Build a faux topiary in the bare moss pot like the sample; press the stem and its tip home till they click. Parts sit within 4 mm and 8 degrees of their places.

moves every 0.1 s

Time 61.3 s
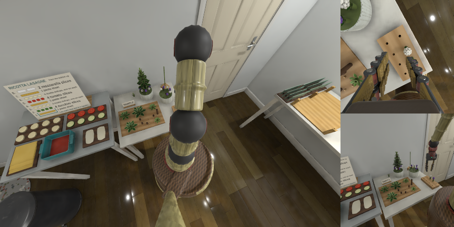C560 R521700397499600500599501485037e517548333

R527520471
R519519479
R512518487
R506512493
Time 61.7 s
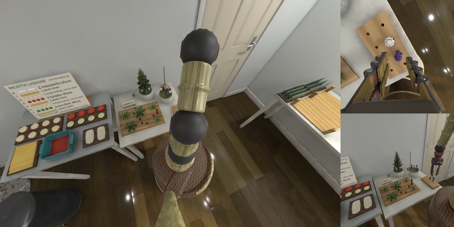C560 R530709388500600500599500485037e521550334

R502506497
R500501498
hold
hold
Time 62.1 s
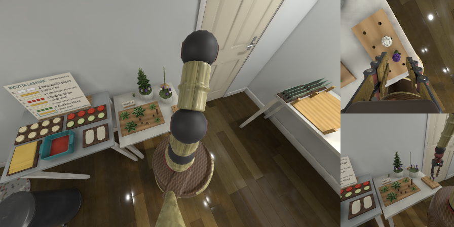C560 R530711387500600500599500485037e522551335

hold
R500503499
R500508499
R500514499
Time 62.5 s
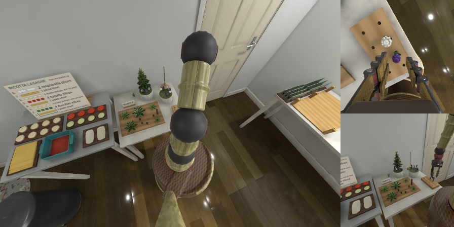C560 R530714387500600500599500485037e522553337

R500517500500500500492
R500514499
R500507499
R500501498
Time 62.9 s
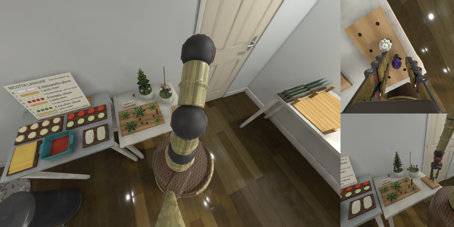C560 R530719387500600500599500485032e523556341

hold
hold
R500498499500500500486
hold
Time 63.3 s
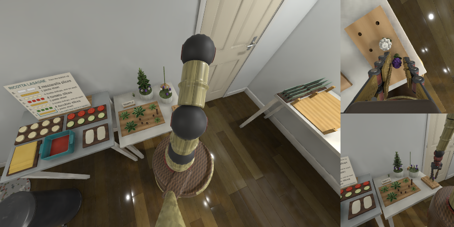C560 R530719387500600500599500485022e523556341

hold
hold
hold
R500499499500500500497
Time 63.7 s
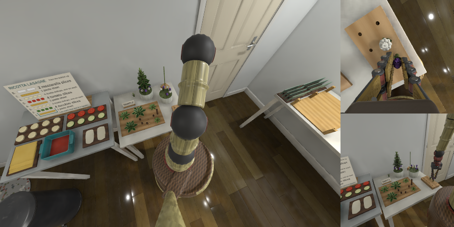C560 R530719387500600500599500485016e523556341

hold
hold
R501498498
hold
hold
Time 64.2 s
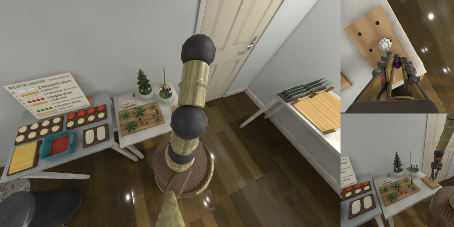C560 R530719387500600500599500485016e523556341

R500494499
R500489499
R500481499
R498473499500499500500
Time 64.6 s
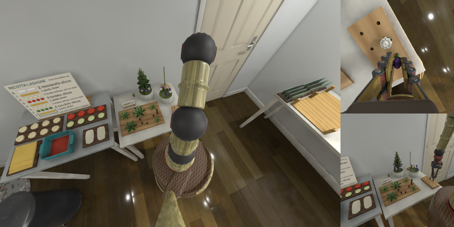C560 R530715387500600500599500485016e522554338

R490468503500498500500
R481467507500497500500
R469471511500495500500
R459475515500492501500
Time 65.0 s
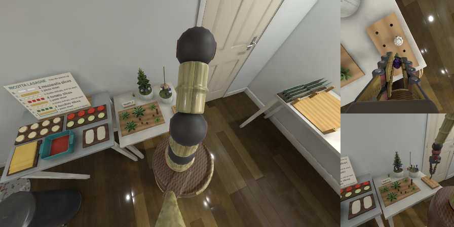C560 R522702391501600500599499490016e517547331

R454480518500490501500
R454482520500488501500
R456483524500486501500
R459484528500485501500
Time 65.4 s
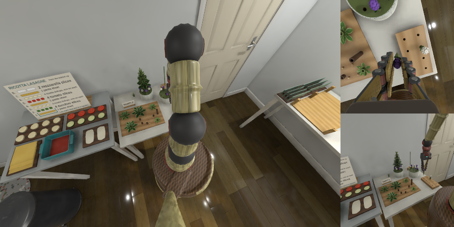C560 R503694400501600500600499508016e509546331

R462484534500485501500
R466484537500487501500
R470484541500490501500
R473486541501492501500
